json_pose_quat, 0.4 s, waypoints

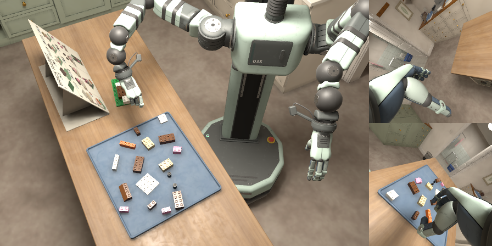R 248 -488 150, -1 3 -100, 83 56 1, 25, tips 13 13 91, 13 65 91, 5 37 62, -9 34 56. L 571 91 326, 0 0 -100, -100 0 0, 81, tips 13 10 103, 18 -89 104, 3 -89 105, -11 -90 102. Base. Camera 1128 -239 1280, -57 -4 -82, -8 100 0
{"right": {"position": [0.248, -0.488, 0.150], "rotation": [0.012, -0.468, -0.884, -0.009], "gripper": 0.025, "thumb": [0.013, 0.013, 0.091], "index": [0.013, 0.065, 0.091], "middle": [0.005, 0.037, 0.062], "ring": [-0.009, 0.034, 0.056]}, "left": {"position": [0.571, 0.091, 0.326], "rotation": [0.001, 0.707, -0.707, -0.001], "gripper": 0.081, "thumb": [0.013, 0.010, 0.103], "index": [0.018, -0.089, 0.104], "middle": [0.003, -0.089, 0.105], "ring": [-0.011, -0.090, 0.102]}, "base": [0.000, 0.000, 0.000]}

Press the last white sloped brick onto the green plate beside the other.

{"right": {"position": [0.238, -0.454, 0.122], "rotation": [0.010, -0.201, -0.979, -0.005], "gripper": 0.026, "thumb": [0.013, 0.012, 0.091], "index": [0.013, 0.066, 0.091], "ring": [-0.008, 0.034, 0.055]}}
